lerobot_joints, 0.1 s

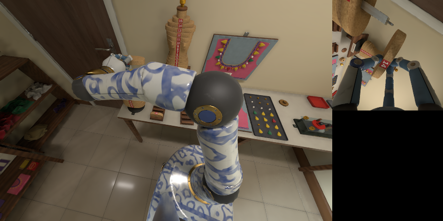R joints -51 24 38 92 -92 78 107, 380 496 439, 95 15 -28, 27 6 96, 12, tips 0 -21 147, 6 9 142, -5 9 142. Torso joints 493. Base. Camera 6 174 743, 50 18 -84, 33 -94 0
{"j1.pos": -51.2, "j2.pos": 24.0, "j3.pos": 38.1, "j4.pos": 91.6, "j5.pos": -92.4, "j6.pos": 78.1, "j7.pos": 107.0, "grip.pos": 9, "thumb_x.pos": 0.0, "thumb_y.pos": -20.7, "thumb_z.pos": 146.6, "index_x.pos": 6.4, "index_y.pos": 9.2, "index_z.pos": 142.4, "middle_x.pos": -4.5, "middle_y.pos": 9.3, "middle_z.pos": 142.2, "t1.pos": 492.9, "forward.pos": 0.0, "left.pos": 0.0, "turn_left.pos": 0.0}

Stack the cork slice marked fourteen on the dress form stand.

{"j1.pos": -57.7, "j2.pos": 32.3, "j3.pos": 34.0, "j4.pos": 86.5, "j5.pos": -104.2, "j6.pos": 82.8, "j7.pos": 111.6, "grip.pos": 0, "thumb_x.pos": 0.0, "thumb_y.pos": 6.1, "thumb_z.pos": 132.0, "index_x.pos": -12.0, "index_y.pos": -7.6, "index_z.pos": 125.6, "middle_x.pos": 14.2, "middle_y.pos": -8.6, "middle_z.pos": 124.7, "t1.pos": 492.8, "forward.pos": 0.0, "left.pos": 0.1, "turn_left.pos": 0.0}
